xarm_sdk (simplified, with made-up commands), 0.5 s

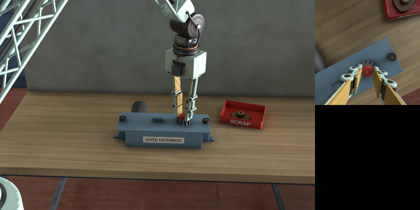R 550 -568 119, 0 0 -100, -58 -81 0, 32. Base. Camera -731 -521 884, 87 3 -50, 4 -100 1
arm.set_servo_cartesian([550.3, -567.8, 119.3, 179.8, -0.1, -35.6])
arm.set_gripper_position(155)
base.move(0.0, 0.0, 0.0)

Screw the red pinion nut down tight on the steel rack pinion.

arm.set_servo_cartesian([550.6, -567.9, 119.2, 179.8, 0.0, -29.0])
arm.set_gripper_position(158)
base.move(0.1, 0.1, 0.0)
